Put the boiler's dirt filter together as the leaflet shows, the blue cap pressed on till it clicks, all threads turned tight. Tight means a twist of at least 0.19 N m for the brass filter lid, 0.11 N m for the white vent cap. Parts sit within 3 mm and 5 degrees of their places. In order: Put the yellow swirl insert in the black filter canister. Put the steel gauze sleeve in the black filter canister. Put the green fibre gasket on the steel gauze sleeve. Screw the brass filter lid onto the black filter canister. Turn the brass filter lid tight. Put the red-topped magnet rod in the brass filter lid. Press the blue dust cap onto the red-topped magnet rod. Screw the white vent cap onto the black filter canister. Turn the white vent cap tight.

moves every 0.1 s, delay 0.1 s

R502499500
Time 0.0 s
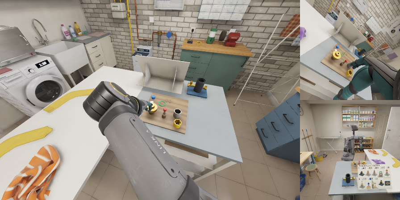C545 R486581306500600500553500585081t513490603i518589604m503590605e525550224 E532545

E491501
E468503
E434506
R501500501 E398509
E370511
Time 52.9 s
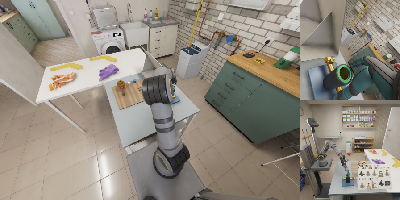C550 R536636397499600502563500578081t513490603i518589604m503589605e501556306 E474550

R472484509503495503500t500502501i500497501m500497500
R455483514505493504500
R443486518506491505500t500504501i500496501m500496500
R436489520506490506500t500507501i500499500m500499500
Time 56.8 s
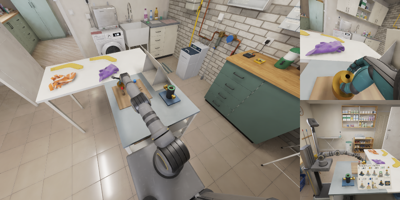C550 R428652430451586513513492599036t513516604i518563605m504565605e484600329 E474550

Rt500498500i500496500m500495500
Ri500498500m500495500
Ri500501500m500495500
Rt500507499i500495499m500498499
Rt501518497i500488497m500495498
Rt502527493i500482495m500492497
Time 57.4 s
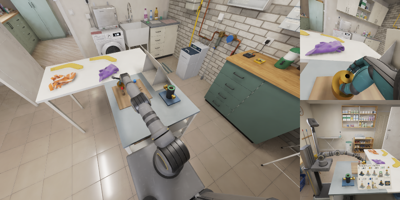C550 R428652430451586513513492599032t513516604i518561605m504561605e483600329 E474550

Rt502522494i499484496
Rt502516496i499487497m500494498
hold
R500494500
R500484500
R500473500
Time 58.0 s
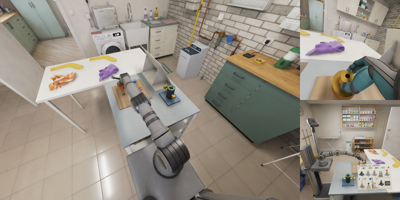C550 R428651430452587513513493599030t512518604i518560605m503560605e484600328 E474550

R501463500t502520495i500486496m501494498
R502459499t503522494i499484496m501493498
R502458499t503525493i499483495m501492498
R506456496500499500500
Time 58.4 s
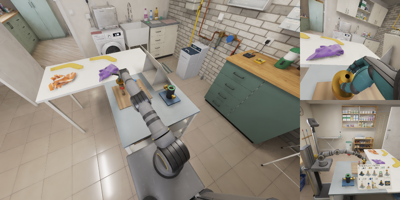C550 R428639430451586513513492599029t512517604i517559605m504560605e484595327 E474550

R512454491500497500500
R525453482500495501500t504525492
R538456473500493500500
R549462466500493500500
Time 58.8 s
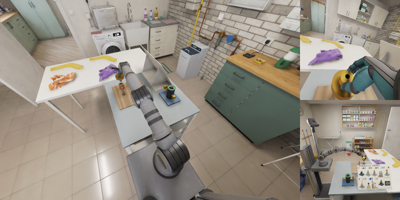C550 R434626426451586511509492599029t512518604i517559605m504560605e489579323 E474550

R556469463500492500500
R561476463500492500500
R564480465499492500500
R566483468499492499500
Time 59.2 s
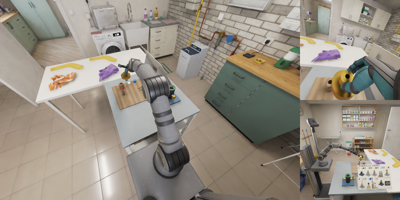C550 R452617414450586508501492600029t512518604i517559605m504560605e504560313 E474550

R568485471499492499500
R569487475500492500500
R571489478500492500500
R572491481500492500500
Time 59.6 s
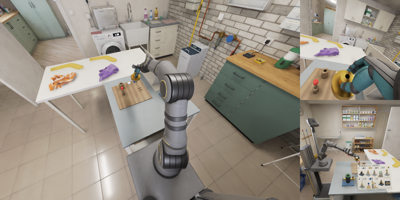C550 R474613406450586504493491599029t512518604i517559605m504560605e518553305 E474550

R573493483499492500500
R574495486499492500500
R574496489499492500500
R575498493499492501500
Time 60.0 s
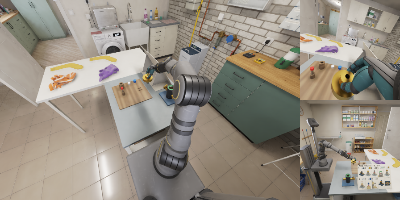C550 R497612400450587499484492598029t512518604i517559605m504560605e526551301 E474550

R575500496499492501500
R576503499500492500500t505525492
R575505502500492500500
R571510505500493500500
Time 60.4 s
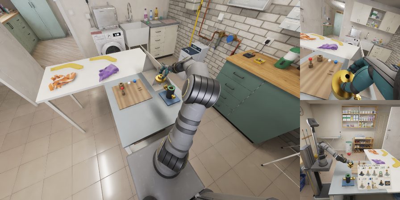C550 R521612399450587494475492597029t513518604i517559605m504560605e534555304 E474550

R562515507500493500500
R547518507500495500500
R527517505
R511512502
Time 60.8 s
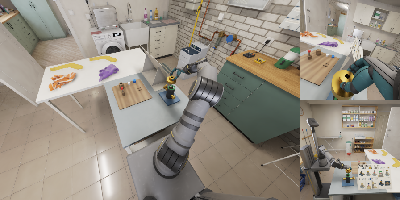C550 R538618401451586491469492595029t513518604i517559605m504560605e543563311 E474550

R502507500
R500503500
hold
hold
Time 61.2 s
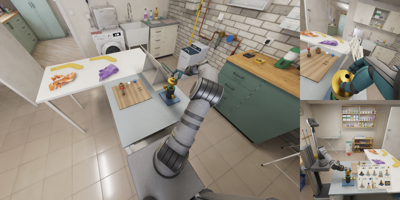C550 R539620402451586491469492595029t513518604i517559605m504560605e544564312 E474550

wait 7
R499498499
hold
hold
R499498500
hold
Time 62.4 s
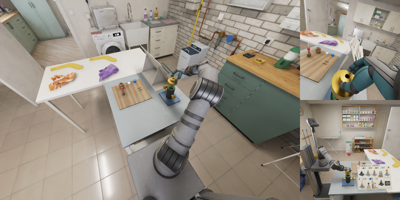C550 R538620401451587491469492595029t513518604i517559605m504560605e543564311 E474550

hold
R500506500
R500513500500500499500t502525492m500494498
R500520499500500498500
R500521500500500497500
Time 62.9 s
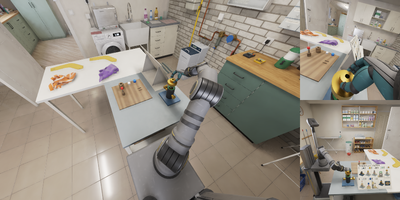C550 R538624402451587491469492595029t512518604i517559605m503560605e544565312 E474550

R499522499500500497500
R499521500500500497500
R499516500
R500510500
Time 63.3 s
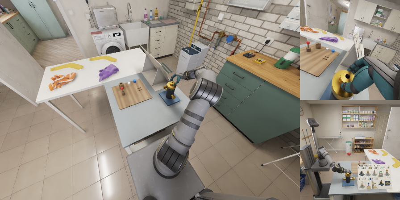C550 R538631401454588491469493595029t512518604i517559605m503560605e544566313 E474550

R500506499
R500505499
R500504500
R500503500
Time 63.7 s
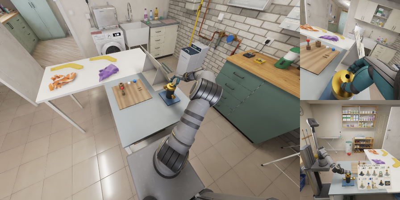C550 R538634401454588491468493595029t512518604i517559605m503560605e545566314 E474550

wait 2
R500500500t503519495i500487497m500495499
Rt501507499i500495499m500498500
Rt500499500i500501500m500501500
R499499500500499499500t500499500m500501500
R499499500501496496500t500498500i500502500m500502500
R498499500502493491500t500498500i500502500m500502500
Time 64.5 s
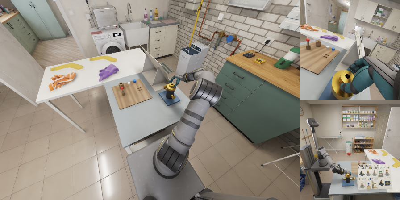C550 R538634401455589491468493595033t512516604i518562606m503562606e545567314 E474550

R497499500504490487500t500494500i500505500m500506500
R497499500505488484500t500493500i500508500m500508500
R497499500506486482500i500506500
R497499500507486482500t501497500
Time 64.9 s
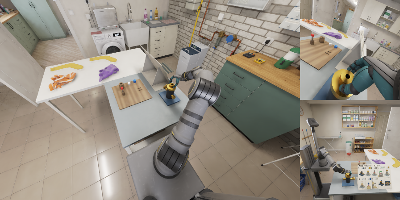C550 R538634401468594491457495590045t512510605i518568606m503568606e542565314 E474550

R497499500507486482500
R496499499508486483500
R496499499508487484500
R497499499507486486500t500503500i500498500m501497500
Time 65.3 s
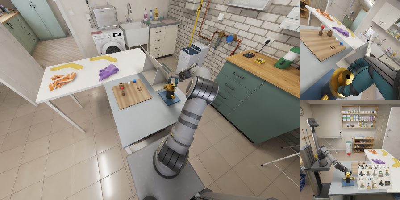C550 R538634401489599495442497582049t513508605i518569606m503570606e539563313 E474550

R498500499506476490500t500506500m501498500
R499501500503464495500t500503500m500498500
R501501500501453498500t500503500i500498500m500499500
R502500500500451500500t500508499i500494499m500496499
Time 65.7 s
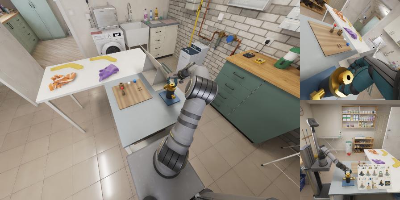C550 R538634401500600501421500562043t513512605i518568606m503568606e541567316 E474550

R502500499500463500500t500504500i500495500m500495500
R500500499500478500500t500504500i500495500m500495500
R500500500500491500500t500498500i500497500m500495500
R499500500499500500500t500504499m500499499
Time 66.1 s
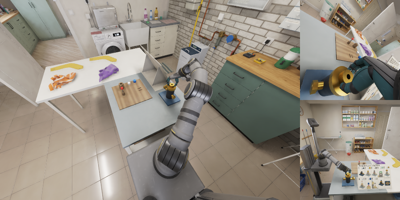C550 R538634401500600501404500526034t513516604i518563605m503563605e543575322 E474550

R499500501499521500500t501512498i500493499m500498499
R499500501500544500500t501519496i500489498m500496499
R499500500500563500500i500489497m500496499
R498500500501571500500t502519496i499488497m500495499
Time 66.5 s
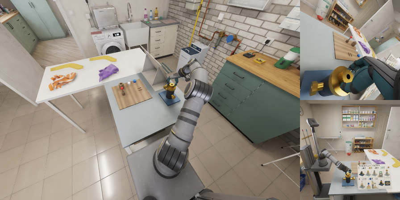C550 R538634401500600500413500550030t512518604i518560605m503561605e541566316 E474550

R498500500500573500500t503516496i499490497m500497499
R498500500500573500500t505514497i499492498
R499501501500569500500t505512498i499493499m500499500
R499501501501565500500t505510498i499494499
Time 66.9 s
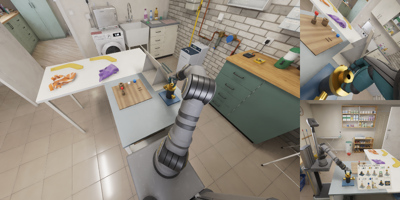C550 R538635401501600499476501597029t510519604i518561605m503561604e527555307 E474550

R498501502501561500500t505509499
R498501502501560500500t504508499i499494499
R499500503501562499500e426521516
R499500503501566499500
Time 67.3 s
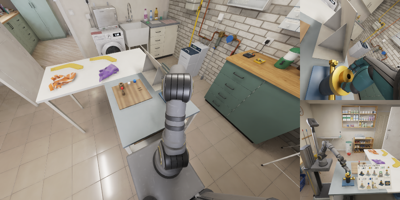C550 R538635401499600499543502590030t512519604i518561605m503561605e508556309 E474550

R500498503501570498500t504508499
R500498503501573498500m500499500
R499499503500569497500t502506499i500496499
R499499503500550498500t501502500i500499500m501500500
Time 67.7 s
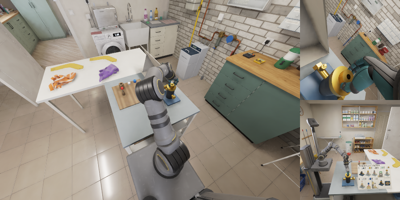C550 R539635402498600500594501535031t512517605i517560605m503560605e492571319 E474550

R499500502500528498500t500501500i500501500m500501500
R499500502500512499500t501500500i500502500m500501500
R500500501500500499500t501501500i500501500
R500500501500478500500t501500500i500501500
